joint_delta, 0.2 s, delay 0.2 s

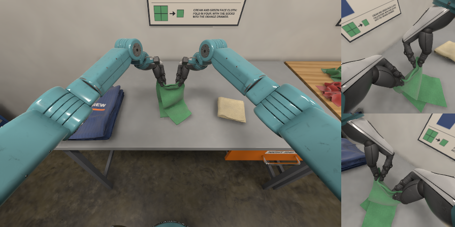R joints 77 6 -55 42 62 -59 17, 674 -38 991, -13 29 -95, 96 28 -5, 0, tips 12 42 124, 22 52 126, 5 60 122. L joints 75 4 -46 41 54 -62 14, 674 38 992, -14 -28 -95, -96 28 5, 0, tips 14 -42 125, 22 -52 126, 4 -61 122. Torso joints 344. Base. Head 0 49. Camera 134 0 1397, 66 0 -75, 0 -100 0

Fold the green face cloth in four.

R498506499511496496509500t508537479i495469483m500496499 L496506498515495496510500t507459477i495531482m501504499 B500500500
